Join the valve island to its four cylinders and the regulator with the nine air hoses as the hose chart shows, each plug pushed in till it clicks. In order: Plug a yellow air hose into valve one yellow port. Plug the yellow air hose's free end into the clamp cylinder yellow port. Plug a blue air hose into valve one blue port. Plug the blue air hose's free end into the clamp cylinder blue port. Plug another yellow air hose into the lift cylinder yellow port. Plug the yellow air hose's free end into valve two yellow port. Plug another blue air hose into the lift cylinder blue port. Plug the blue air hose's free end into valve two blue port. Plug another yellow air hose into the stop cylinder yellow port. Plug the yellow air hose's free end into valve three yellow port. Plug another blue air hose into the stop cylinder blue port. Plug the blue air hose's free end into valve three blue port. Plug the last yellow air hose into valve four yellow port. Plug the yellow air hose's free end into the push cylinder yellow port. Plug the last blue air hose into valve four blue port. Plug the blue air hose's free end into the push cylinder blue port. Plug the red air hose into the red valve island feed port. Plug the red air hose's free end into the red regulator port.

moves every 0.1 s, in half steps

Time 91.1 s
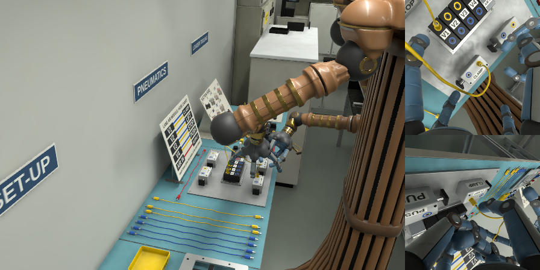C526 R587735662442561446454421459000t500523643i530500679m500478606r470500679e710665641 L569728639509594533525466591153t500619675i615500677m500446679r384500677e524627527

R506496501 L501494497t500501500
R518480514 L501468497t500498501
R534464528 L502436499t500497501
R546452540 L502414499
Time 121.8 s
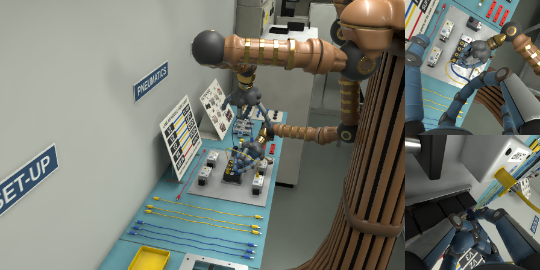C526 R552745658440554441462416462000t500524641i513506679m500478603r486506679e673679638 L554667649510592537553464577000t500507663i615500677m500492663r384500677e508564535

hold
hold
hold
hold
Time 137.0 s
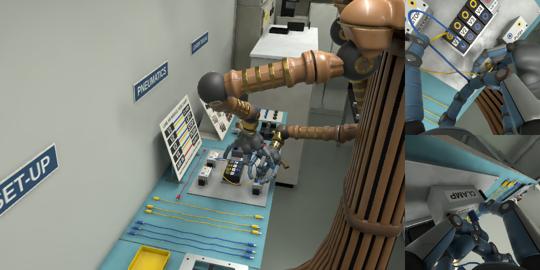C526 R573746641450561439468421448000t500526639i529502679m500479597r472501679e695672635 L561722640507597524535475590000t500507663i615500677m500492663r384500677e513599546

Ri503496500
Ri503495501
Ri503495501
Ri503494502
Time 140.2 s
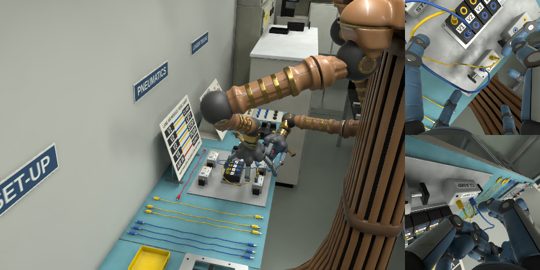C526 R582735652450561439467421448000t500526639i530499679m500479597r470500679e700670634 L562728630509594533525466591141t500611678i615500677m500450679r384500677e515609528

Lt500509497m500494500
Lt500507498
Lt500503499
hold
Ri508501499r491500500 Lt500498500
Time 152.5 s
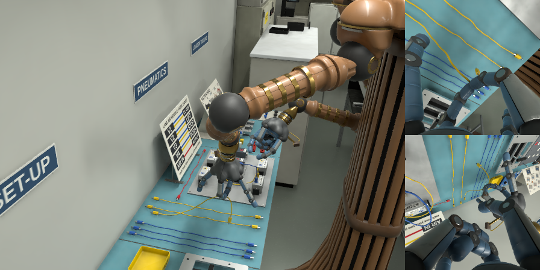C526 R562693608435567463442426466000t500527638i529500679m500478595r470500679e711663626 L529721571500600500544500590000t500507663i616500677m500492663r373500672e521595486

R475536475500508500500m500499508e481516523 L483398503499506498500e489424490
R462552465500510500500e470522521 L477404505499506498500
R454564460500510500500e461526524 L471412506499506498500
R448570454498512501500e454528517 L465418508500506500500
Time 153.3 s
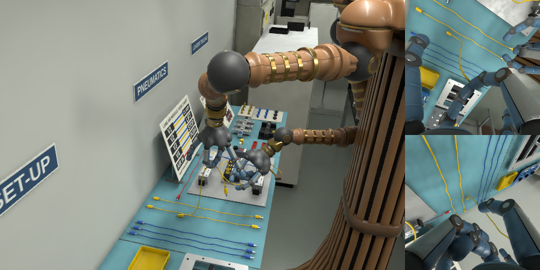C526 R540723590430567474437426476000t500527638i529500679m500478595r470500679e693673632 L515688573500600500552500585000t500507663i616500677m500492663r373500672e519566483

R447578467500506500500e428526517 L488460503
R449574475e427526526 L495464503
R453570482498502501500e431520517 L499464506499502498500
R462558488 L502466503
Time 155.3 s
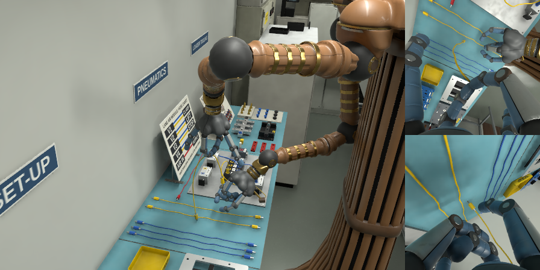C526 R526743584430567476437425478000t500527638i529500679m500478594r470500679e673679636 L514677573501600500553500585000t500507664i616500677m500492663r373500672e521557482

hold
hold
hold
hold
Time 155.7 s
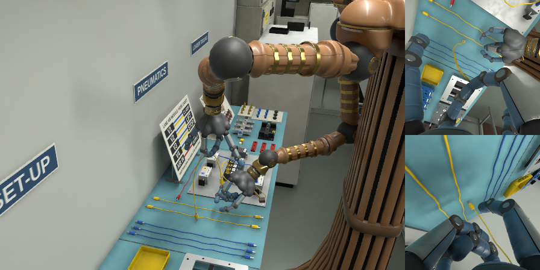C526 R526743584430567476437425478000t500527638i529500679m500478595r470500679e673679636 L514677573501600500553500585000t500507664i616500677m500492663r373500672e521557482

hold
hold
hold
hold
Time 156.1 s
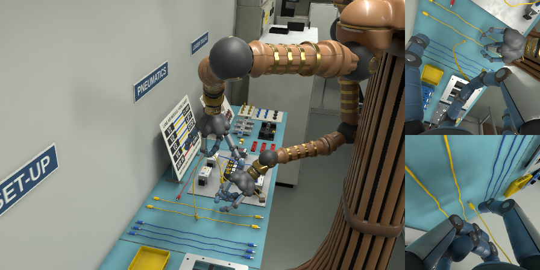C526 R526743584430567476437425478000t500527638i529500679m500478594r470500679e673679636 L514677573501600500553500585000t500507664i616500677m500492663r373500672e521557482

hold
hold
hold
hold
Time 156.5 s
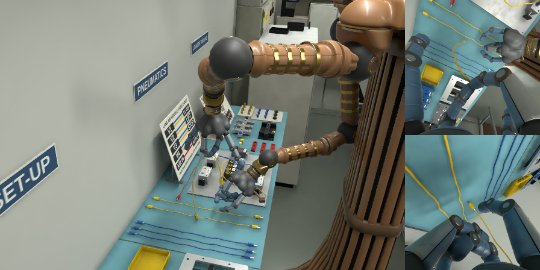C526 R526743584430567476437425478000t500527638i529500679m500478595r470500679e673679636 L514677573501600500553500585000t500507664i616500677m500492663r373500672e521557482

hold
hold
hold
hold
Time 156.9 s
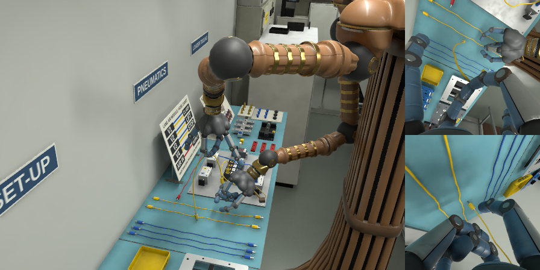C526 R526743584430567476437425478000t500527638i529500679m500478595r470500679e673679636 L514677573501600500553500585000t500507664i616500677m500492663r373500672e521557482

hold
hold
hold
hold
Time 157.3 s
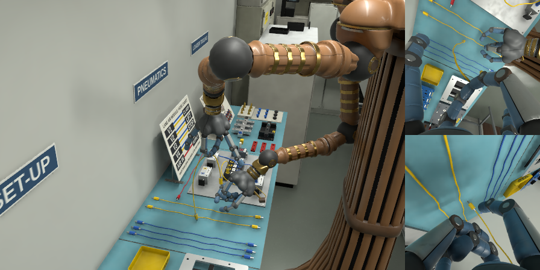C526 R526743584430567476437425478000t500527638i529500679m500478595r470500679e673679636 L514677573501600500553500585000t500507664i616500677m500492663r373500672e521557482

hold
hold
hold
hold
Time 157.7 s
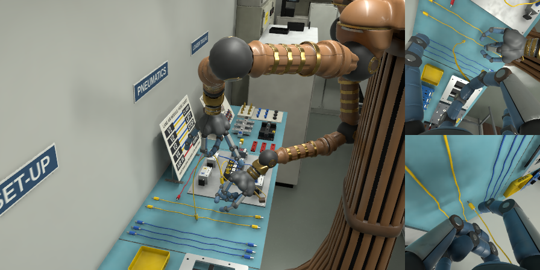C526 R526743584430567476437425478000t500527638i529500679m500478595r470500679e673679636 L514677573501600500553500585000t500507664i616500677m500492663r373500672e521557482

hold
hold
hold
hold
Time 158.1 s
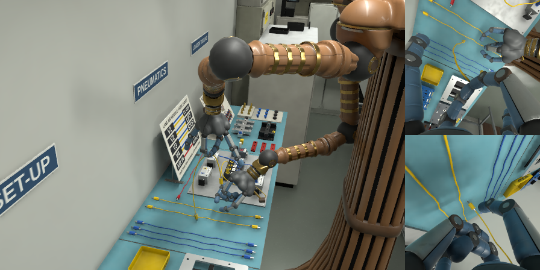C526 R526743584430567476437425478000t500527638i529500679m500478594r470500679e673679636 L514677573501600500553500585000t500507664i616500677m500492663r373500672e521557482

hold
hold
hold
hold
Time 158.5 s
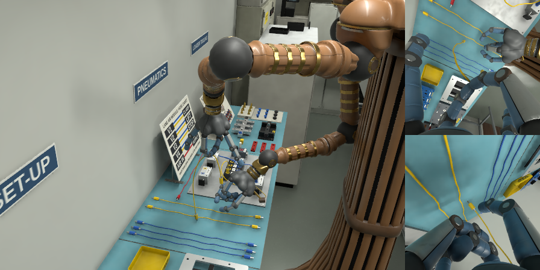C526 R526743584430567476437425478000t500527638i529500679m500478595r470500679e673679636 L514677573501600500553500585000t500507664i616500677m500492663r373500672e521557482

hold
hold
hold
hold
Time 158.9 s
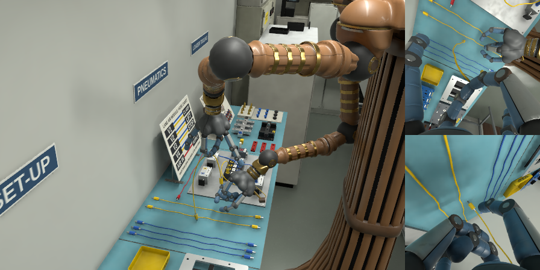C526 R526743584430567476437425478000t500527638i529500679m500478594r470500679e673679636 L514677573501600500553500585000t500507664i616500677m500492663r373500672e521557482

hold
hold
hold
hold
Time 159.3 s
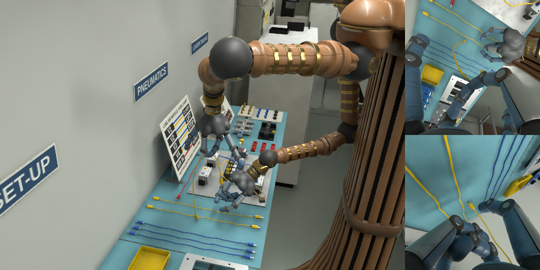C526 R526743584430567476437425478000t500527638i529500679m500478595r470500679e673679636 L514677573501600500553500585000t500507664i616500677m500492663r373500672e521557482

hold
hold
hold
hold
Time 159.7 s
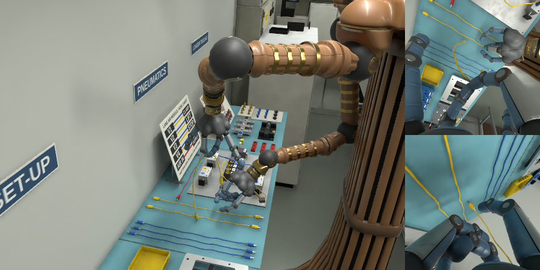C526 R526743584430567476437425478000t500527638i529500679m500478594r470500679e673679636 L514677573501600500553500585000t500507664i616500677m500492663r373500672e521557482

hold
hold
hold
hold
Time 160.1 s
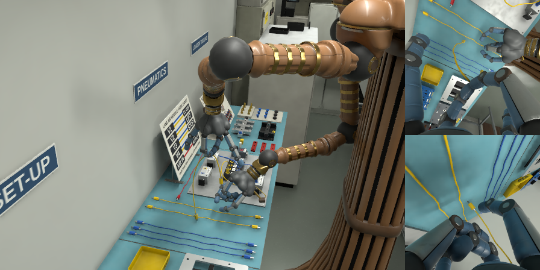C526 R526743584430567476437425478000t500527638i529500679m500478595r470500679e673679636 L514677573501600500553500585000t500507664i616500677m500492663r373500672e521557482

hold
hold
hold
hold
hold
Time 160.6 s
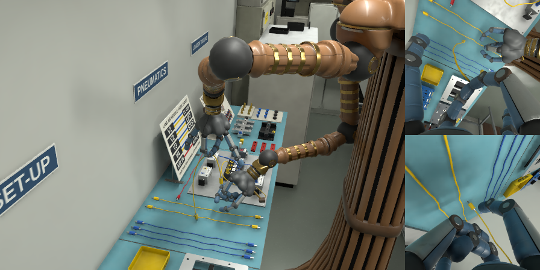C526 R526743584430567476437425478000t500528638i529500679m500478594r470500679e673679636 L514677573501600500553500585000t500507664i616500677m500492663r373500672e521557482

R484508501 L497496507
R465516501501500497500 L487494513
R450524503500500496500 L480494517
R443528503499500494500 L478494518
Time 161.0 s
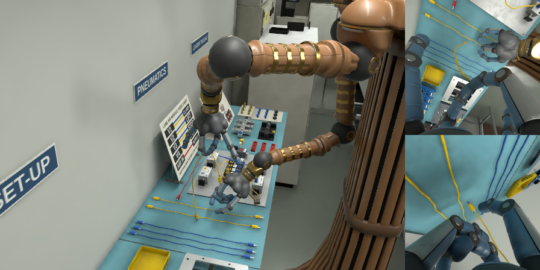C526 R519747584431568476436427478000t500527637i529500679m500478595r470500679e664681638 L511676575501600500553500585000t500507664i616500677m500492663r373500672e520557484

R443526503 L483494518
R450522503500498496500 L490494514
R461520498 L497494507
R465514496499500498500
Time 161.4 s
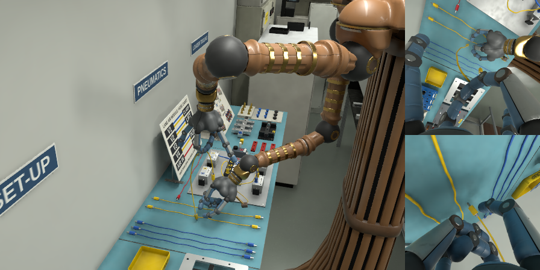C526 R507753584433570475434428478000t500528638i529500679m500478594r470500679e649681642 L508675578501600500553500585000t500507664i616500677m500492663r373500672e519557486

R470512493499500498500
R472508494
R483504496
L502500503
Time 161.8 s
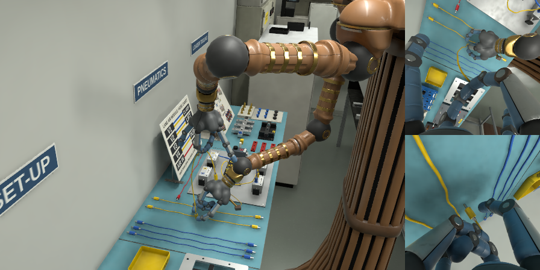C526 R501755582433570475433429478000t500527637i529500679m500478594r470500679e640681644 L508675577501600500553500585000t500507664i616500677m500492663r373500672e519557486

hold
hold
hold
R503500501
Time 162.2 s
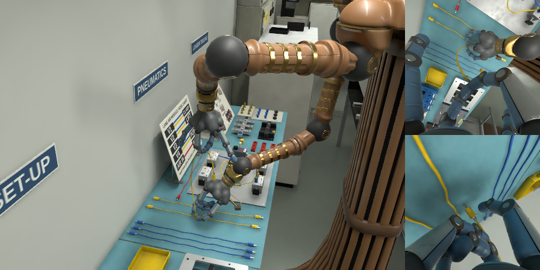C526 R501755582433570475433429478000t500528638i529500679m500478594r470500679e640681644 L508675578501600500553500585000t500507664i616500677m500492663r373500672e519557486

hold
hold
hold
hold
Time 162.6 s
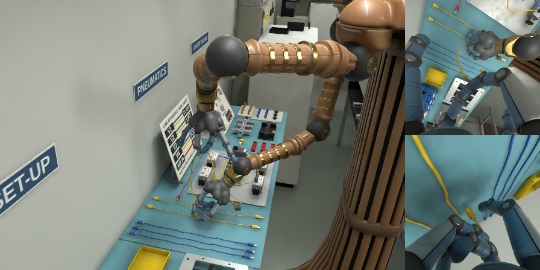C526 R501755582433570475433429478000t500527637i529500679m500478594r470500679e640681644 L508675578501600500553500585000t500507664i616500677m500492663r373500672e519557486

hold
hold
hold
hold
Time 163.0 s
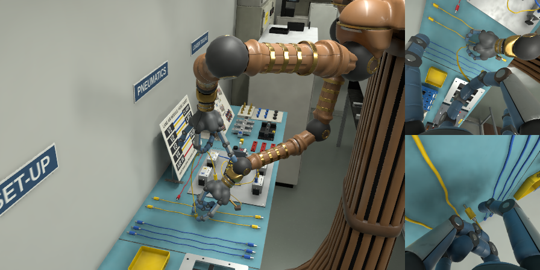C526 R501755582433570475433429478000t500527638i529500679m500478594r470500679e640681644 L508675578501600500553500585000t500507664i616500677m500492663r373500672e519557486

hold
Ri492500500r508500500
hold
Ri492500500r508500500
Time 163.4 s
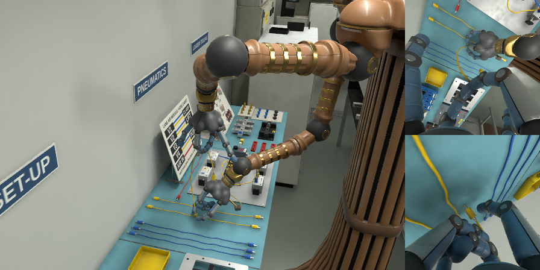C526 R501755582433570475433429478000t500528638i524500679m500478593r475500679e640681644 L508675578501600500553500585000t500507663i616500677m500492663r373500672e519557486

Ri492500500r508500500
Ri491500499r508500499
Ri489500497r510500498
Ri488500495r511500496
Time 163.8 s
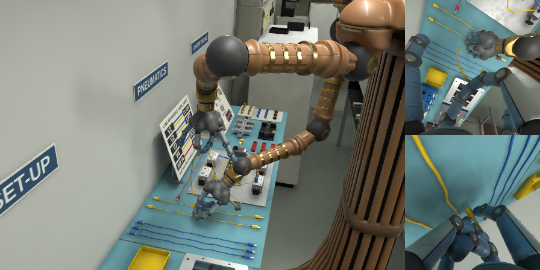C526 R501755582433570475433429478000t500527638i515500679m500478594r484500679e640681644 L508675578501600500553500585000t500507663i616500677m500492663r373500672e519557486

Ri487500495r511500496
Ri487500494r512500495
Rr513499494
hold
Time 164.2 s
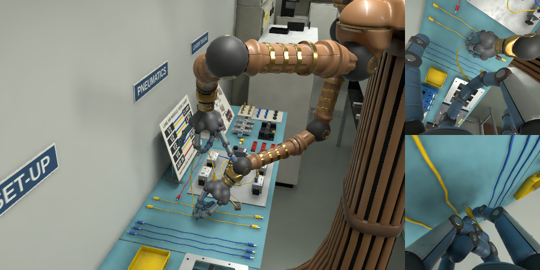C526 R501755582433570475433429478000t500528638i513500679m500478594r485500680e640681644 L508675578501600500553500585000t500507663i616500677m500492663r373500672e519557486

hold
hold
hold
hold
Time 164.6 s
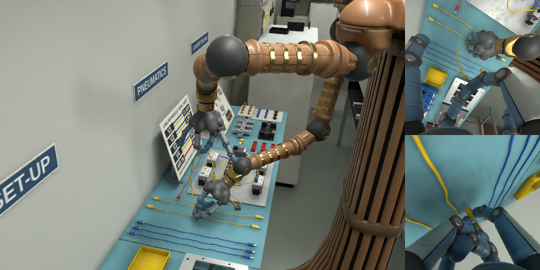C526 R501755582433570475433429478000t500527637i513500679m500478594r485500680e640681644 L508675578501600500553500585000t500507663i616500677m500492663r373500672e519557486

hold
hold
hold
hold
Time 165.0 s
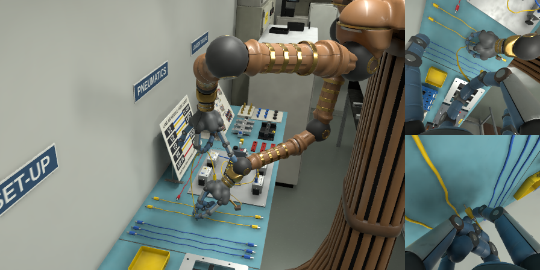C526 R501755582433570475433429478000t500528638i513500679m500478594r485500680e640681644 L508675578501600500553500585000t500507663i616500677m500492663r373500672e519557486

hold
Ri484500490r517500490
Ri482500489r518500490
hold
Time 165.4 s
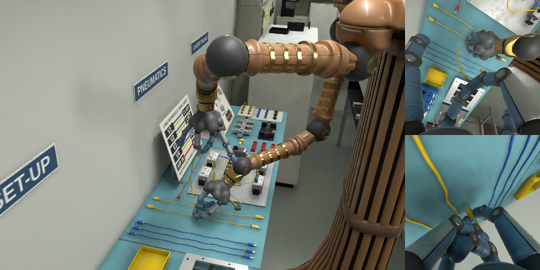C526 R501755582433570475433429478000t500527637i513500679m500478594r486500680e640681644 L508675578501600500553500585000t500507663i616500677m500492663r373500672e519557486

hold
hold
hold
hold
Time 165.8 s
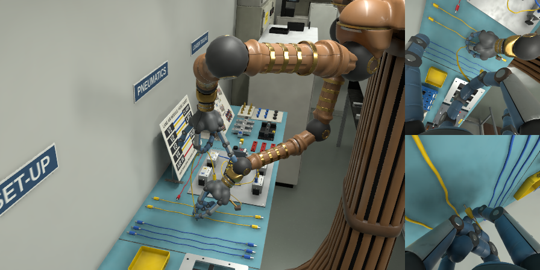C526 R501755582433570475433429478000t500528638i513500679m500478594r486500680e640681644 L508675578501600500553500585000t500507663i616500677m500492663r373500672e519557486

hold
hold
hold
hold
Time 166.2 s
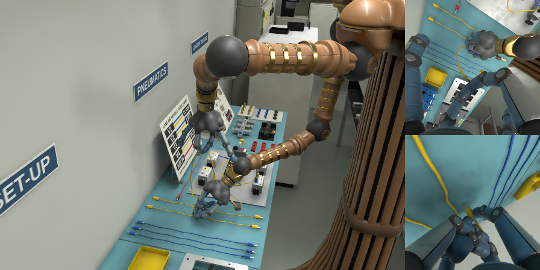C526 R501755582433570475433429478000t500528637i513500679m500478593r486500680e640681644 L508675578501600500553500585000t500507663i616500677m500492663r373500672e519557486

R503472501 L504480502
R502446503 L504462502501500502500
R505428511 L505444508507500500500
R505420520 L507430519512500497500
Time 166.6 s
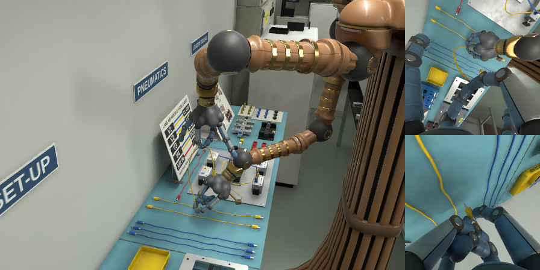C526 R501746583434570475433429478000t500528637i513500679m500478594r486500680e643681644 L508668578500600502553498585000t500507663i616500677m500492663r373500672e520553484

R508410528 L508416528518500496500
R507404534 L508408532524500492500
R508400535 L508404532525500491500
R506400536 L507402534526502493500
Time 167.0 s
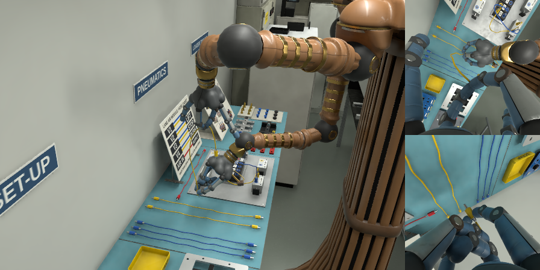C526 R503725589434570475433429478000t500528638i513500679m500478593r486500680e648681643 L509649585505598518553482583000t500507664i616500677m500492663r373500672e526548475

R507400538 L508402535525502494500
R508400540 L510404539525500494500
R511404548 L510408546526500493500
R511410556500498500500 L511414556526502493500
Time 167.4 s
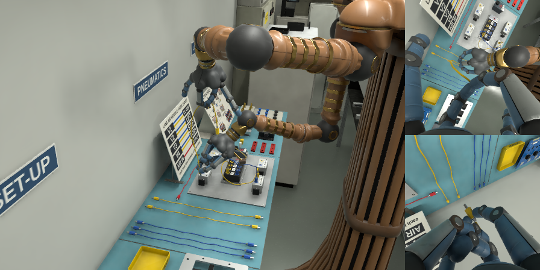C526 R505704598433570475433429478000t500528637i513500679m500478594r486500680e649681643 L511628594509593536552465578000t500507664i616500677m500492663r373500672e530547469

R514426571499494503500 L513428570524502492500
R515444589499492503500 L517446584520502495500
R519466599499492503500 L518466597516500495500
R520480605498490504500 L518482602514500496500
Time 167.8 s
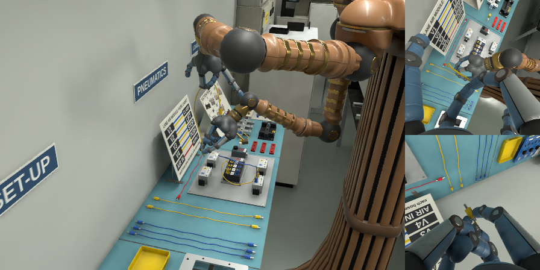C526 R508691616433569471436427475000t500528637i513500679m500478594r486500680e652681643 L514616611513586549551452571000t500507664i616500677m500492663r373500672e525550475

R523492608498490504500 L521492602512500497500
R521498609499488506500 L520498601511500498500
R521500607499488506500 L520500601511500498500
R521500607499490506500 L520500601509500499500
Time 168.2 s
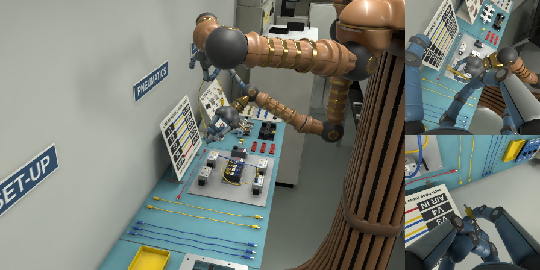C526 R513691639434566464441425471000t500528637i513500679m500478594r486500680e655681643 L517615633515582555550446567000t500507664i616500677m500492663r373500672e517552491

R521500607498490504500 L522498599509500499500
R521500607498488504500 L520498601512500500500
R521500607498488504500 L520500601512500500500
R520500605500490504500 L520500601509500499500
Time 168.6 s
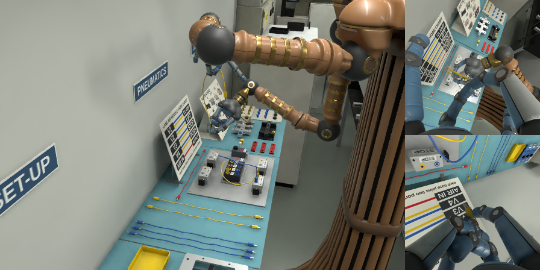C526 R517691662435563458446422467000t500528637i513500679m500478594r486500680e651682647 L521614655517578560550441563000t500507664i616500677m500492663r373500672e511555509

R522500604500490504500 L520500601509500499500
R522500604498488504500 L519500599511500498500
R522500604498488504500 L519500599511500498500
R520498605498488504500 L518500597509500499500
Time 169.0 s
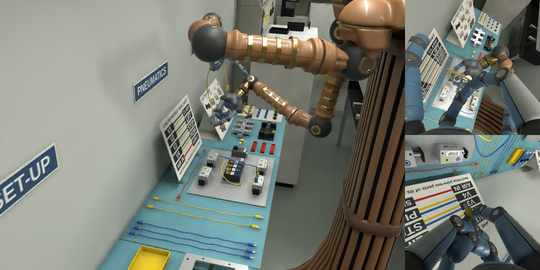C526 R522691684436560452452420464000t500528637i513500679m500478594r486500680e644681655 L525614678519574565549436559000t500507664i616500677m500492663r373500672e509558528

R520498605498490504500 L521500598512500500500
R521502602499490503500 L520502596512498500500
R520516596500490504500e463486565 L516516591
R515532585500490504500 L512534580
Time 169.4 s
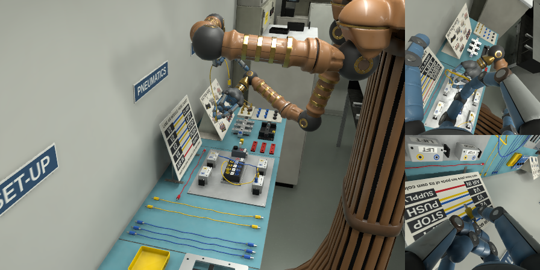C526 R526692707438557446459418461000t500528637i513500679m500478594r486500680e635679668 L529616699519570569548432555000t500507664i616500677m500492663r373500672e509562547

R508564554499494503500 L505564549499500503500
R496588517 L498590515493500504500
R490602492502500499500 L490602492489500505500
R491600482 L489600483488498503500
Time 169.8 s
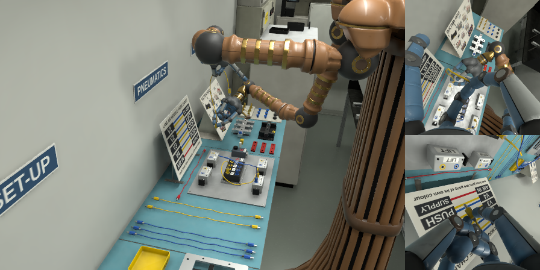C526 R526710715439555443461416461000t500528637i513500679m500478593r486500680e633678672 L528634706518574565550436558000t500507664i616500677m500492663r373500672e511569556

R491594482e500500496 L492594484488498503500e506528525
R492588486 L495586489489500505500
R494576490 L496574493489500505500
R496564490 L496562493490500504500
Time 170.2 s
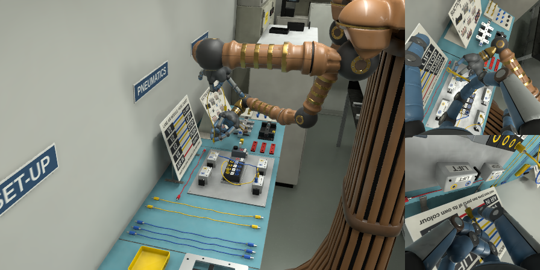C526 R524729712439555443461416461000t500528637i513500679m500478594r486500680e632677672 L526653704517579558551442564000t500507664i616500677m500492663r373500672e512575560

R496550490 L497548492492500503500
R497536492 L496534490
R500516493 L499516491
R501502494 L501504494499500503500
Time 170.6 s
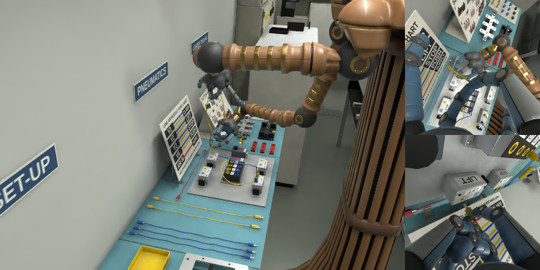C526 R523738711439555443461417461000t500528637i513500679m500478593r486500680e632677672 L525661703516582556552445566000t500507664i616500677m500492663r373500672e513578562

hold
hold
hold
hold
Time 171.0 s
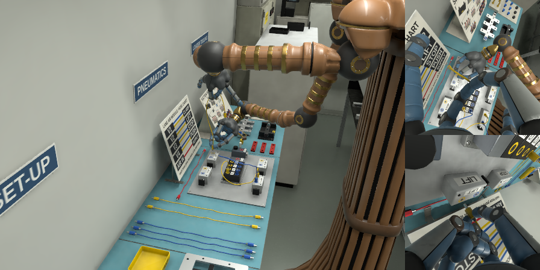C526 R523738711439556444461417460000t500528637i513500679m500478594r486500680e632677672 L525662703515582555552446566000t500507664i616500677m500492663r373500672e513578563

L501496494
R501496494 L502496492
hold
hold
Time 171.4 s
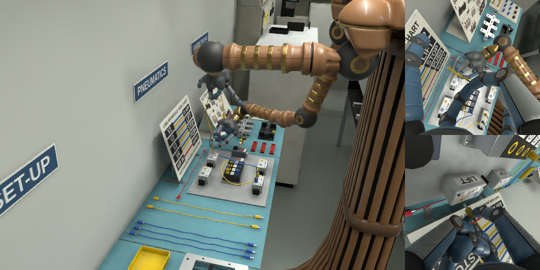C526 R523738711439556444461417460000t500528637i513500679m500478593r486500680e632677672 L525661703515582555552446566000t500507664i616500677m500492663r373500672e513577562

R501496497
hold
hold
hold
